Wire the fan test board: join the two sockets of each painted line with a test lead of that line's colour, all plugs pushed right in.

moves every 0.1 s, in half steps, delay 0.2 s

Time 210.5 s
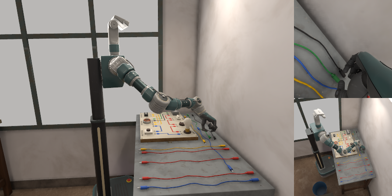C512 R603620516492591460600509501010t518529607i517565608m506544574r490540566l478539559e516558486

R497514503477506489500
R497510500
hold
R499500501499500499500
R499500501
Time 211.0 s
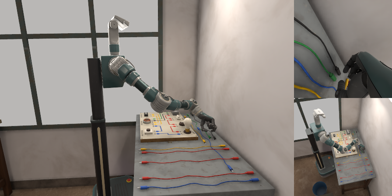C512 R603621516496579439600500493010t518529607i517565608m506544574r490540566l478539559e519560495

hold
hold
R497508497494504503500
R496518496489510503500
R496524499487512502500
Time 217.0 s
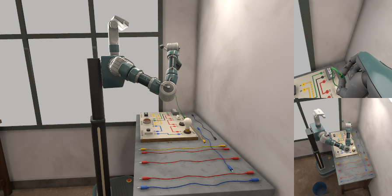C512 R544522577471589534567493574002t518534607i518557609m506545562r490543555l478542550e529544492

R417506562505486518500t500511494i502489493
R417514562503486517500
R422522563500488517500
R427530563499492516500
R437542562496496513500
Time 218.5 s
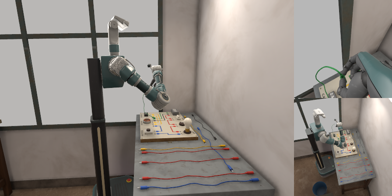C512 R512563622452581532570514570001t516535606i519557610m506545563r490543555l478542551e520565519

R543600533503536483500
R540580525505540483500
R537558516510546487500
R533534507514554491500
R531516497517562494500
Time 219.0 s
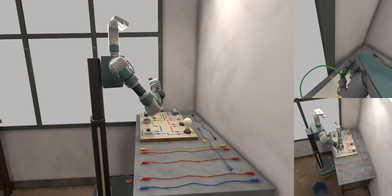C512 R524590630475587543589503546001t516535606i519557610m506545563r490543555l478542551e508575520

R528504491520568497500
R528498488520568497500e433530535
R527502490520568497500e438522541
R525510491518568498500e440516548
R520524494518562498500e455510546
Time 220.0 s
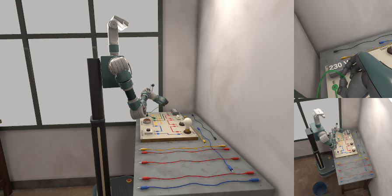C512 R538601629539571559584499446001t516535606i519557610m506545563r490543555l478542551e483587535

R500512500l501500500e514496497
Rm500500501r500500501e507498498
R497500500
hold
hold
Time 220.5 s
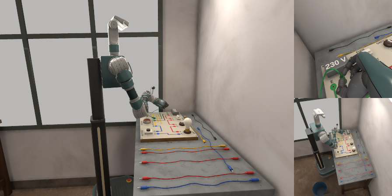C512 R539607628542570558580501440002t518534607i519556609m506545562r489544555l478542550e487585535

R503504508501500499500e511494505
R510508518503500497500e521488512
R520514531504500496500e530482524
R523520539504500496500e534476531
R523524536e534474531
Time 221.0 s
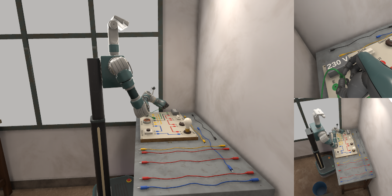C512 R541608631543568559580501440002t518534607i519556609m506546562r490544556l478542550e489584536

R517526528500500497500t501513493i502487492e530478526
R510522518t501512493i502488492e521484518
R504516510501500499500t500511494i501489493e516488510
Rt501510495
hold
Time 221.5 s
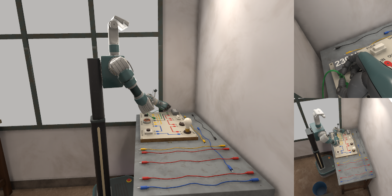C512 R546614638545566560580500440001t518535606i521556609m506546562r490544556l478542550e496579543

R499500499
hold
hold
hold
R499500499
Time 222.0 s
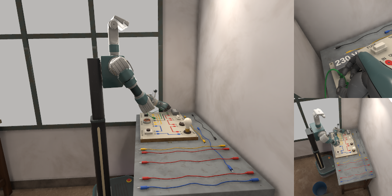C512 R546615639545566560580500440002t518534607i518556609m506546562r490544556l478542550e497578544

hold
R499500499
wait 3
R500504500e506496503
R500508500e511492503
R500510500e514490503
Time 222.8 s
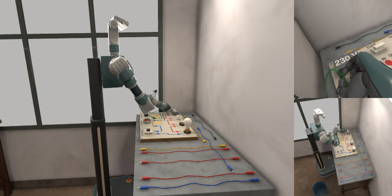C512 R546615638545566560580500440002t518534607i518556609m506546562r490544556l478542550e497578543

R500508500i502490494e514492503
R500506500e514492503
R500504500e511490503
R500504500e511490503
R500506500e511492503
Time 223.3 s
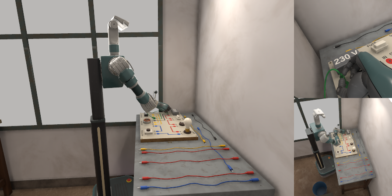C512 R547617638545566560580500440002t518534607i518556609m506546562r490544556l478542550e501576544

hold
Ri502489494
Rt500513494i503488493
Rt500515492i503486491
R497502500499500501500t501517490i504484489
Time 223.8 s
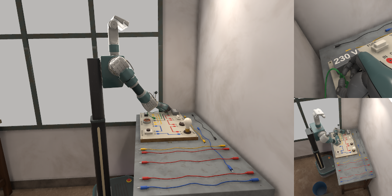C512 R547618638545566560580500440002t519534607i518556609m506546562r490544556l478542550e503575544

R497502500490500507500t501519489i504482488e513488510
R496502501482500513500t501520488i504481487e521476518
R496502501479500516500t501518489i504483488
R494502500480500514500t500515491i503485490
R494504500487500510500t500517490i503483489
Rt501519489i504482488
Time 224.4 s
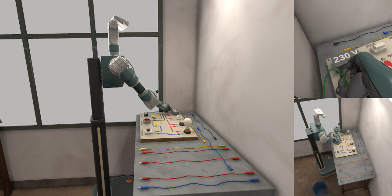C512 R547618638539576552580500440002t519534607i519556609m506546562r490544556l478542550e505571547

Rt501520488i504481487
hold
hold
R496506499t501522486i505479485
R494510497t502525483i506477482
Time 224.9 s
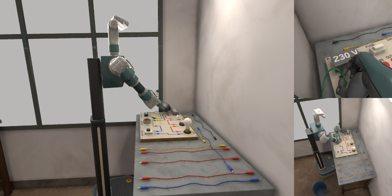C512 R547618638537579549580500440002t519534607i518557609m506546562r490544556l478542550e506570549

R494512497i506476482
R496510499
R496512499t502525482i506476481
R496512501
R496510501
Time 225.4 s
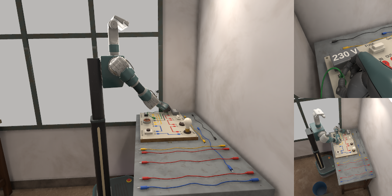C512 R546619638537579549580500440002t519534607i518557609m506546562r490544556l478542550e505571548

hold
hold
hold
Rt501524484i506477482
R497504500t500512494i503487493
R497500500t500499500i500499500
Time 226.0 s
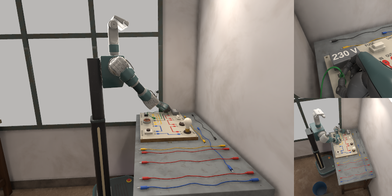C512 R546620638537579549580500440001t519535606i518557609m506546562r490544556l478542550e505571548

Ri500501500
R499498501499498499500t500498500i500502500
R499490504497488500500t500498500i500503500e518490490
R499480507494474503500t500496500i500503500
R501482504487464504500t499495501i499507499m500499505r500500503l500499501
R500492500482458507500t499498500i499505499m500498507r500498506l501498505
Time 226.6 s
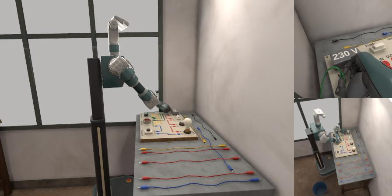C512 R546620638535580549582500443005t519532607i518559609m506546562r490544556l478542550e506571548

R500498500478456509500m500498507r501496505l501498507
R499498501478458509500t499501499i500500499m500500506r500498505
R499498501486474506500m500500505r500501503l500500503e524478490
Rr500501503l500500502
Rr500500502
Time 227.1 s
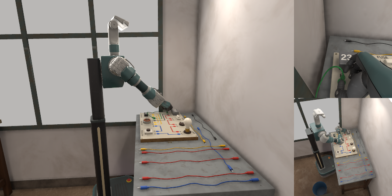C512 R546618639512589544597499475010t518529606i517565608m506543571r490540562l479540557e515566541

R499500499500500500500
Rt500503500i500497500r500499501l501499501
R500498500t500505500i501495500
R500496503
Ri501495500
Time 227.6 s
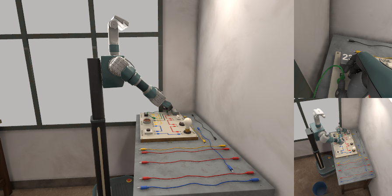C512 R546618638509590543598500479009t518530606i518564608m506543574r490541565l479540559e516564540

Ri500495500
Rt500501500i500495500
Rt500502500i500495500
Rt500503500i501495500
Rt500501500i500500499
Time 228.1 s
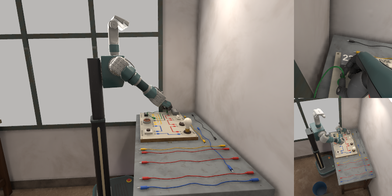C512 R546617639509590543598500479000t518535606i519556608m506543574r490540566l479539560e516564541

Rt501508495i502491494m500500499r500500499l500500499
Rt502518489i504483488m500500497r500500497l500500497
Rt503524483i505477482
Rm500500497r500500497l501500497
R497502500m500500497r500500497l501501497
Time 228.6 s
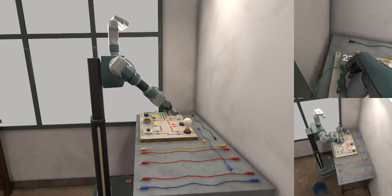C512 R546617639509590543598500479000t518536606i519554608m506543573r490540564l479539558e516564541

R497506500i505477482m500500497
R494508500t503525482m500500497r500500497l500500498
R494512500m500500497l500500498
R494516500m500500497r500501497l500500498
R494518500
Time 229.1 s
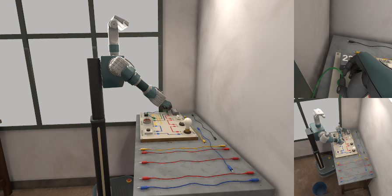C512 R546617639509590543598500479000t518536607i519554608m507544568r490540560l479540554e516564541

R496522499m500501497l500501499
R496524499
R496526499r499501499l500501499
R496526499
hold
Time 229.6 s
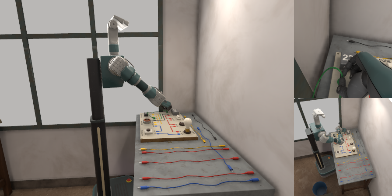C512 R546617639510589544598499479000t518536607i519554608m507544563r490541557l479541552e516564541

Rr500502499l500501499
hold
hold
R494526500
R493528502
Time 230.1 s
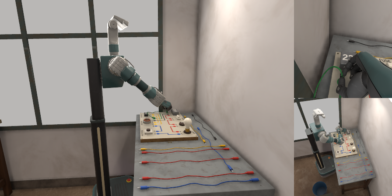C512 R546618638510589544598499479000t519536607i519554607m507545563r490543556l478542551e516565541

R493528502
hold
hold
R496512501497500503500t501523485i504479486m500500501r500500501l500500501
R497502500497496503500t500512492i502491493m500499505r500499502l501499503
R499498501494480500500t498499498i499505499m500501507r500499505l501497507
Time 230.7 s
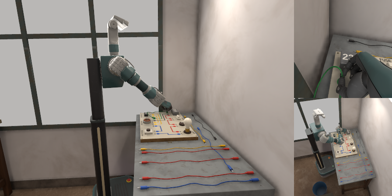C512 R546618638510589544598500479000t519536606i519554607m507545563r490543556l478542551e516565541

R497494503490462502500t499493501i499510501m500499509r500498505l501498507e528476480
R497492503483454500500t498491502i498511501m500500505
R499494501479454496500t499494501i499507501m500499504r500500502l500500502
R499498501474456495500r500500502l500500501
R500500500473456493500r500500502l500500501e526462508
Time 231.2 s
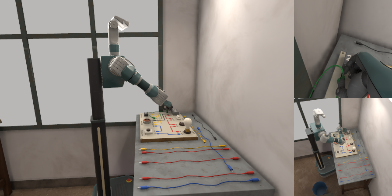C512 R546618639499593537600500501007t518531607i518563608m507544572r490541562l479539558e520561538

R499500501473456493500r500500502
R499500501476460496500i500499500r500500502
R499500501486474497500
Rr500499501
Rr500499501
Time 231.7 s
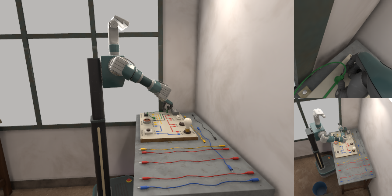C512 R546618638494599514592500539010t517529607i518565607m507543574r490541565l478539559e526552540

hold
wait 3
R499498499
R500496497
R501492493
R503486489497500500500
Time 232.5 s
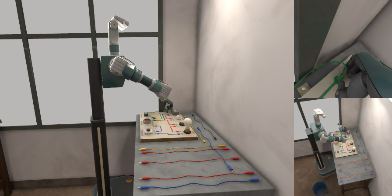C512 R546618638494599512590501544010t517529607i518564608m507543574r490540566l478539559e527551539

R504470482496498499500
R505452474494496497500e524470478
R501432462487494490500e529456476
R494418449479490485500e532446475
R483414434470486479500e532438473
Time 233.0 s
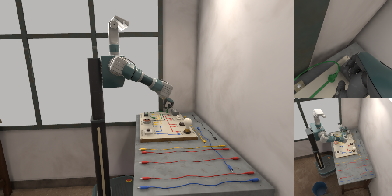C512 R547611634495599509589501545010t517529607i518564608m507543574r490540566l478539559e530548536

R475424417464482474500e529438470
R466444400460482472500e524446464
R462470387460482472500e516458460
R461502385460482472500e509474464
R463530389461484474500
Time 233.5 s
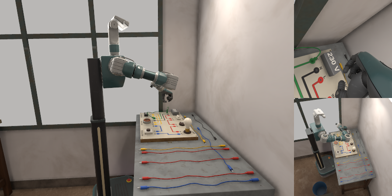C512 R544592614515598484583497556010t517529607i518564608m507543574r490540566l478539559e537533528

R467550407466488478500
R473556427470490482500
R481550454477494486500
R487538473487496490500
R493520487494498494500
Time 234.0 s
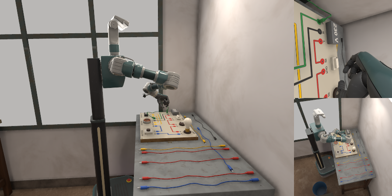C512 R537597589536585461575498567010t517529607i518564608m507543574r490540566l478539559e538532520

hold
hold
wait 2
R497500503
R499500504
Re502494507
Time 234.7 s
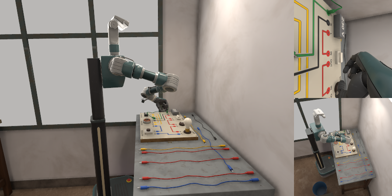C512 R535604583543579456573500569010t517529607i518564608m507543574r490540566l478539559e537535521

R497498503
hold
hold
R497520500
R497540500
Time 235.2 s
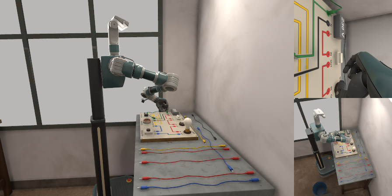C512 R535603583543579456573499569010t517529607i518564608m507543574r490540566l478539559e537534522

R497550500
R499544501
R497528503
hold
hold
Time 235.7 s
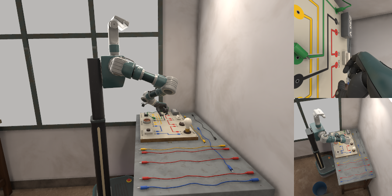C512 R535613583543579455573500569010t517529607i518564608m507543574r490540566l478539559e535540522

hold
R486500509500498500500
R471502522499494501500e498502525
R447502538499488501500
R430502549500486500500
R419504555500484500500
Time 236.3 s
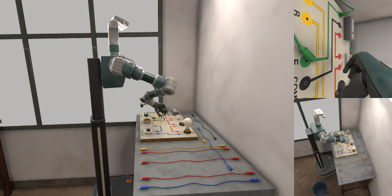C512 R531614586543579456571500571010t517529607i518564608m507543574r490540566l478539559e535541525

R423504554500484500500e477520564
R440502542500486500500e481512551
R459502527500492500500
R479500513500496500500
hold
